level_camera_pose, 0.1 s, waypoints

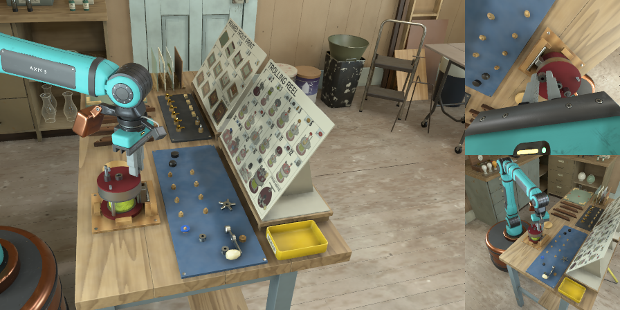R -208 619 874, 0 100 0, -37 -1 -93, 16. Camera 742, 3 54 84, 100 -6 0
R448655468500600500463499407016

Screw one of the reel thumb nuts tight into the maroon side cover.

R448657468500600500462500407000
